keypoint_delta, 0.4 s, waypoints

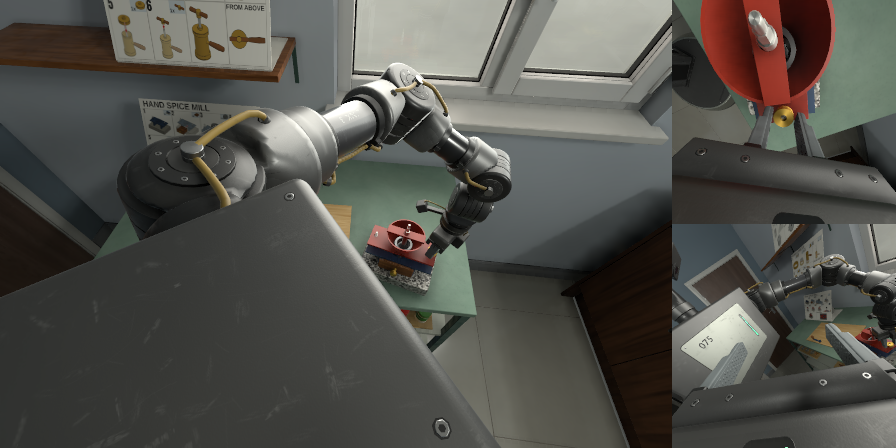R 321 226 -3, -79 7 61, 59 36 72, 110. L 266 696 421, -10 99 4, 68 4 73, 31. Head 60 54. Camera 828, 0 81 59, 100 0 0

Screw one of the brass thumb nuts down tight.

R499500500501500500501500500 L499501500453495512548506488
